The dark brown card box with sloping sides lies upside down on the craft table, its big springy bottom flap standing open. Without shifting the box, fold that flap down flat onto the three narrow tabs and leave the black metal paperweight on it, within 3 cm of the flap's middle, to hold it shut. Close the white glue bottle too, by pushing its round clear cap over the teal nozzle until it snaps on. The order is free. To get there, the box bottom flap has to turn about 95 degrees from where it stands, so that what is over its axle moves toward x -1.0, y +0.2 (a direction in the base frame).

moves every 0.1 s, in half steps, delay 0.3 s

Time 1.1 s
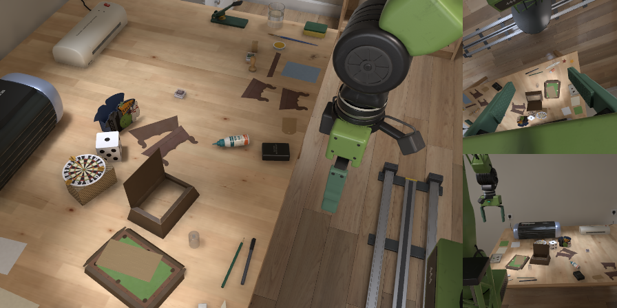C547 R546643365500600500459500409104e613490334

hold
B500500496
B500500485
B500500471
B500500458
B500500447
B500500437
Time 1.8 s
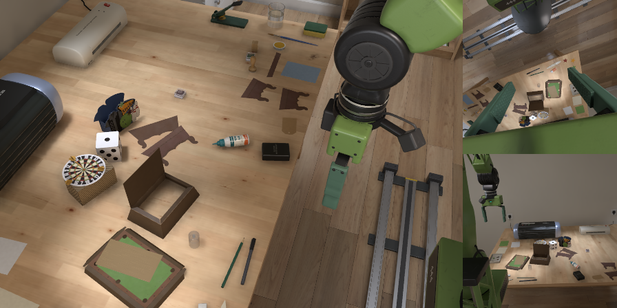C547 R547643368500600500456500410104e613490335

B500500431
B500500428
B500500428
B500500431
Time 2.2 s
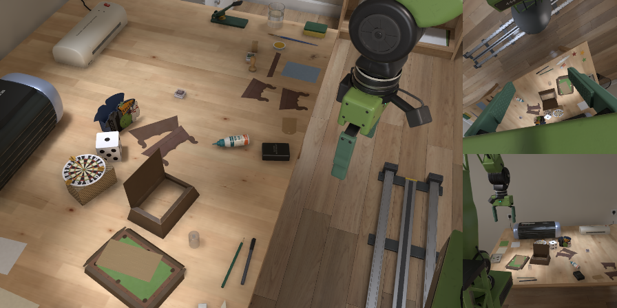C547 R554643380500600500444500417104e615490338

B500500437
B500500446
B500500457
B500500470
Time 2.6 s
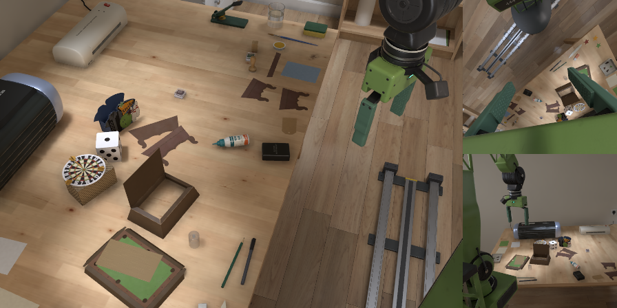C547 R570643398500600500426500433104e618490343

B500500484
hold
hold
hold
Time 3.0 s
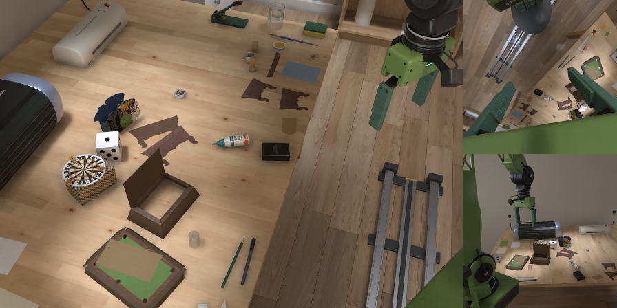C547 R579643406500600500418500443104e621490345

hold
R496516512496498498480
R492534527492494496500
R483550546491492494500
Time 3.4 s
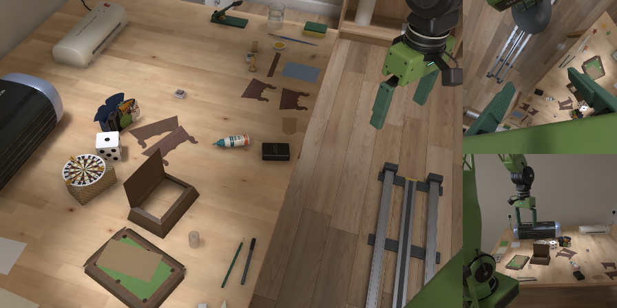C547 R579643406500600500418500443104e621490345

R482560551491490494500
R483568556489488495500
R481570560489486495500
R480572563490486497500
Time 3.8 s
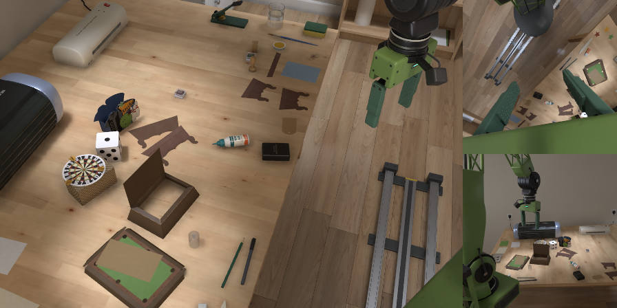C547 R577651413504600494421499439084e612492358

R478576567493486497500
R478578569494486499500
R477578568496484501500
R478578567496484501500
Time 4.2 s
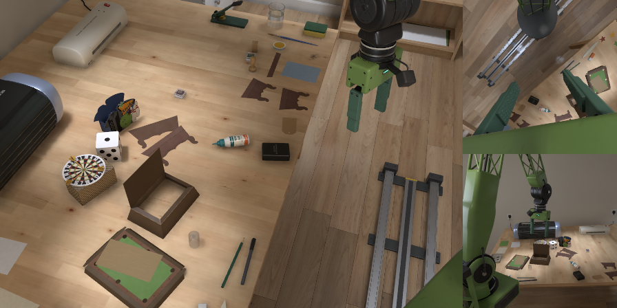C547 R573667426508599487427496431084e597500386

R477578568497484502500
R476578570498484504500
R477578568500484503500
R475580569500484503500
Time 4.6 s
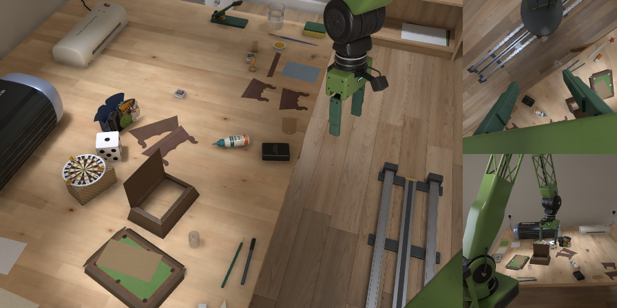C547 R568684441510598483436493423084e584513412

R475580569501484504500
R478578569502484506500
R478578569503484505500
R476580570503482505500
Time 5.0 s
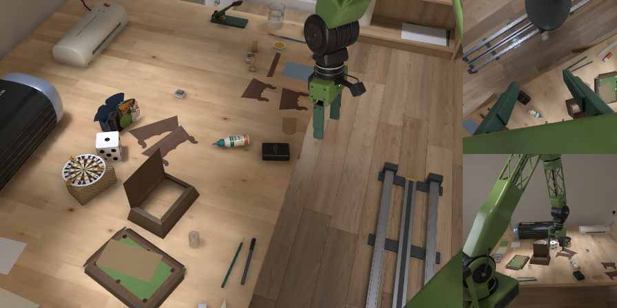C547 R562702456510598483447490416084e575528432

R476580570505482507500
R476578570505484507500
R475578569505484507500
R475580569506482505500
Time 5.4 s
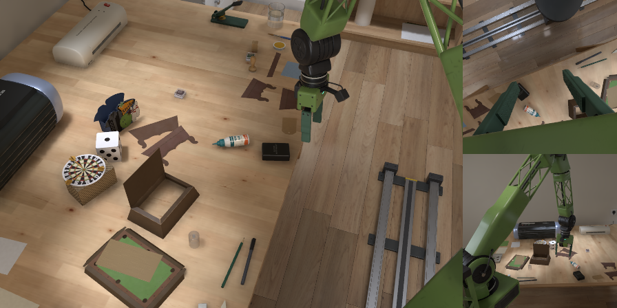C547 R557720472508599485459490410084e569545449

R478580569506482505500
R476582570507482507500
R476582570509482506500
R477582568508482504500
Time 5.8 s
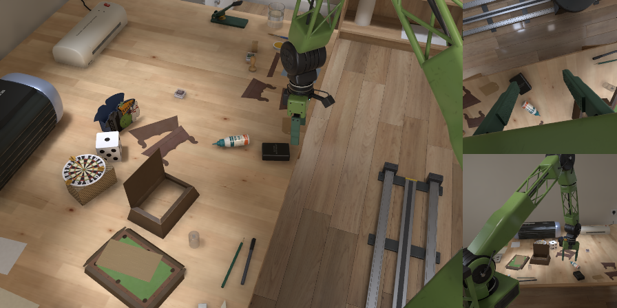C547 R552737487506599489471491405084e564562462

R475582566509482506500
R477580565509482506500
R480574558508484504500
R484562543507488503500
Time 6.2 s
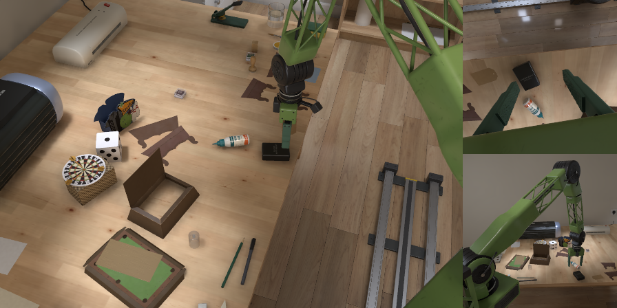C547 R547756502503600494485494401084e561580473

R489548530507490503500
R494526516504494502500
R499510506
R500500500
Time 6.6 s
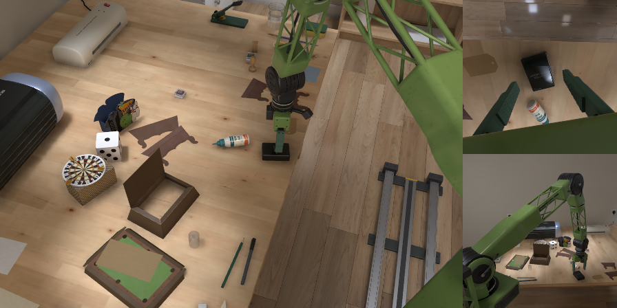C547 R543771513501600499496499400084e558597481

hold
hold
R499510498
R499526496
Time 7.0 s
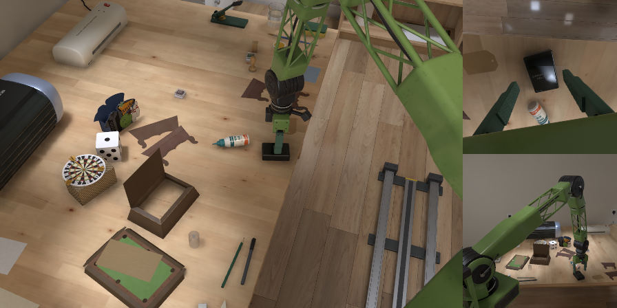C547 R543774515500600500498500400084e558601483

R499540496
R499542496
R499536498
R499526498
R500516500
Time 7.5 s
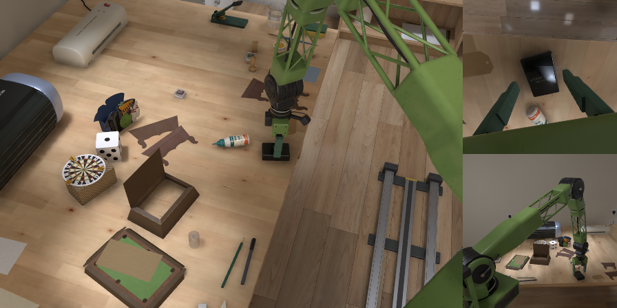C547 R543779514500600500498500400084e557605484

hold
hold
R500498500500500500460
R500500500500500500460
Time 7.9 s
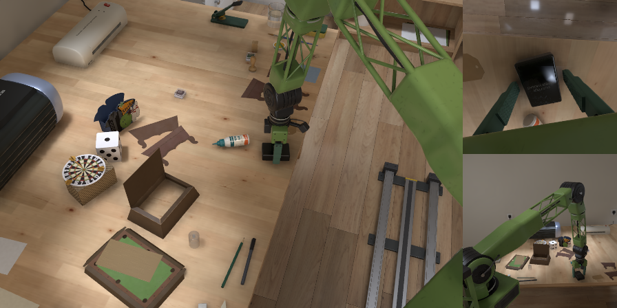C547 R542785514500600500498500400084e556610485

R500500500500500500460
R500500500500500500460
R500500500500500500490
R500500500500500500490
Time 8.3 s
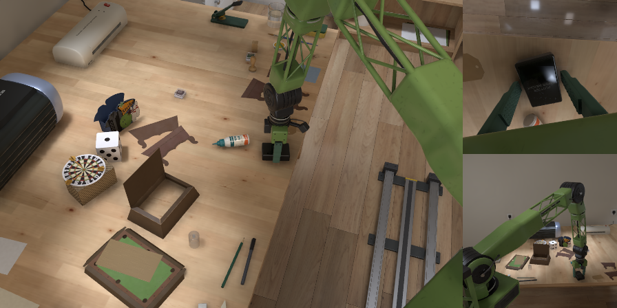C547 R542785514500600500498500400069e556610485

R500500500500500500490
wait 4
R496478498
R490456497
R475434496500502500500
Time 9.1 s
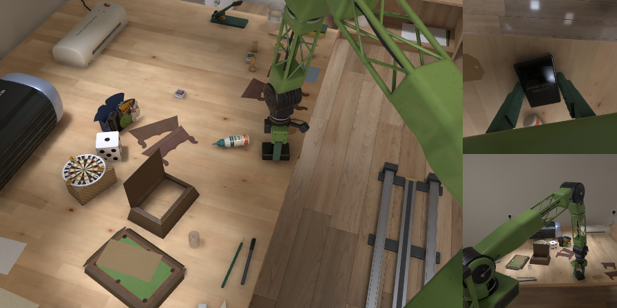C547 R542785514500600500498500400059e556610485

R457422491500506500500
R439418486500508500500
R429424482500510500500
R420434480500512500500
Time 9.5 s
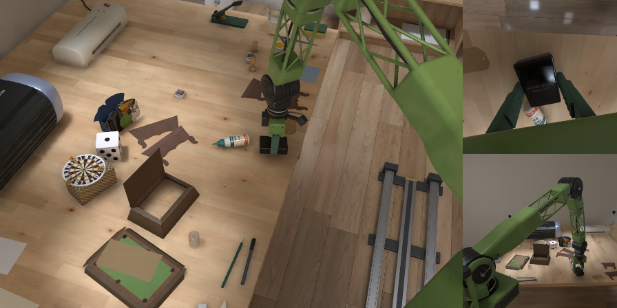C547 R538775513500600500496500400059e555603482

R415438479500512500500
R412444479500512500500
R407448479500512500500
R405454476500512500500
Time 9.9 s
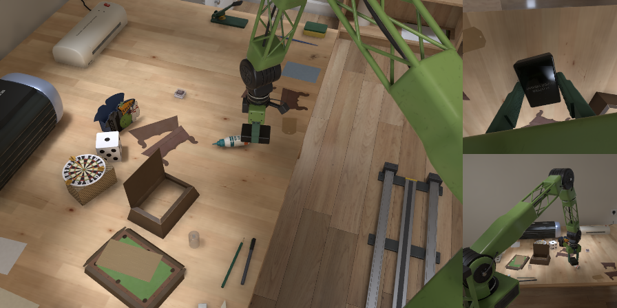C547 R525760509500600500489500401059e547590472

R405456476500512500500
R404462474500512500500
R401464474501510502500
R401468474501510502500
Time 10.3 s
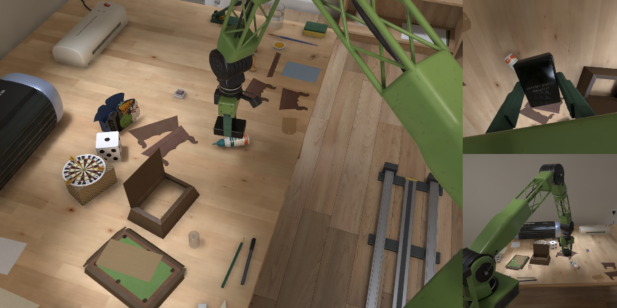C547 R502748504500600500479500402059e536584461

R403470473500512500500
R400474472500512500500
R399476471500512500500
R399480468500512503500
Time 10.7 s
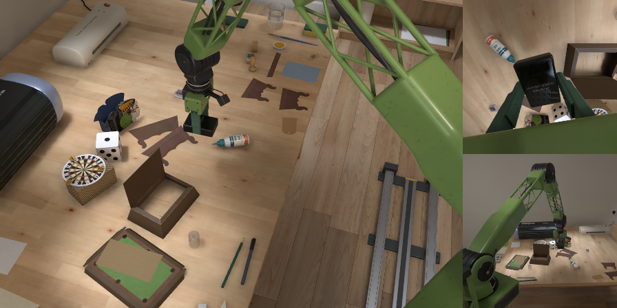C547 R480741498500600500471500404059e525582451

R399486468500510503500
R399492468500510500500
R398496466500512500500
R402508461501512502500
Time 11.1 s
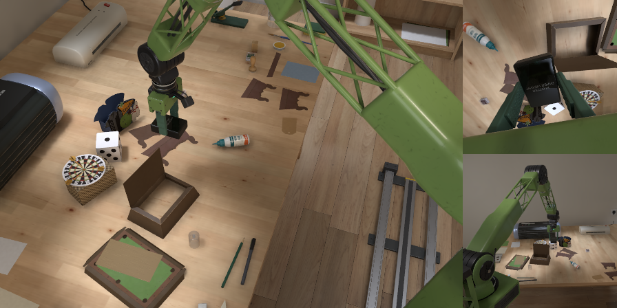C547 R461737492500600500463500407059e514584442

R410522458501512502500
R430542459500510500500
R454558462500508500500
R483554473501506502500
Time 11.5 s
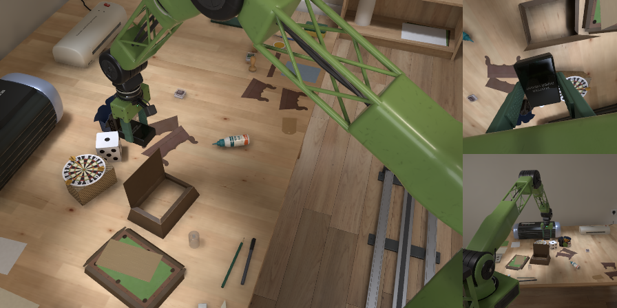C547 R436737483500600500454500411059e503591434

R500540483
R507520493498502501500
hold
hold
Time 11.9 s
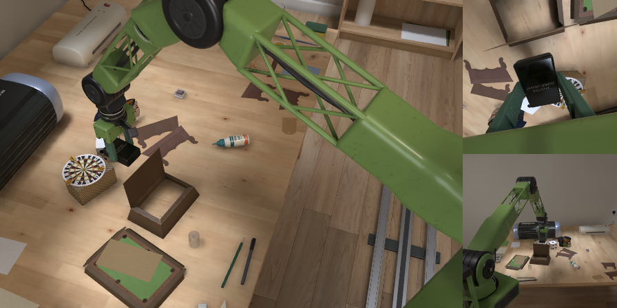C547 R428749476500600501449501414059e494602429

hold
R516494491
R532490480
R547488472
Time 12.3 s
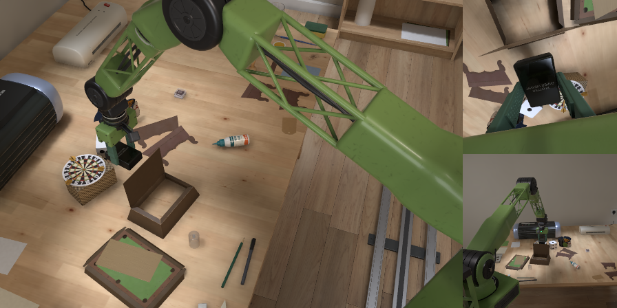C547 R428750476500600500448500414059e494603430

R553498468
R555508467
R555516467
R550524470
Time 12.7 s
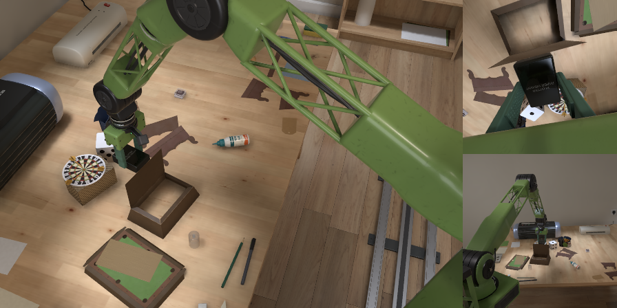C547 R436749471499600500448500414059e496598429

R547534472
R542544476
R534550479
R526550484
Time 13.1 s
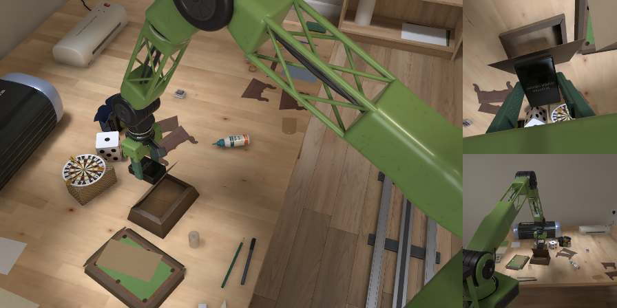C547 R448754464500600500448500414059e498593428

R519548489
R511538495
R505526497
R503516498
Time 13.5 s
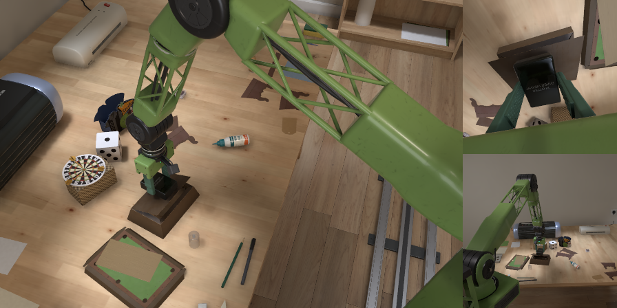C547 R454765460500600500448500414059e497597430

R502510499
R500506500
R500502500
R500500500
